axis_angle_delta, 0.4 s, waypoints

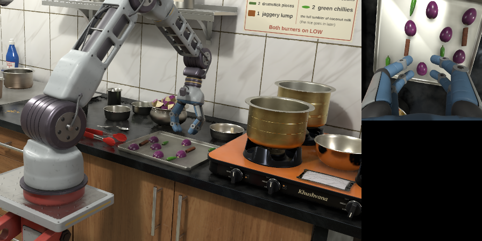R 814 -98 64, -28 -5 -96, -16 99 0, 36, tips 18 -26 147, 18 26 147, -18 26 147, -18 -25 147. Camera -476 -845 509, 83 49 -27, 53 -85 6

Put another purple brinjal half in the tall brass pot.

position: 0.2 0.0 -0.7; rotation: 0.06 -0.08 1.00 0.5; gripper: 3.6; index: 0.0 0.1 0.0; middle: 0.0 0.0 0.0; ring: 0.0 0.0 0.0
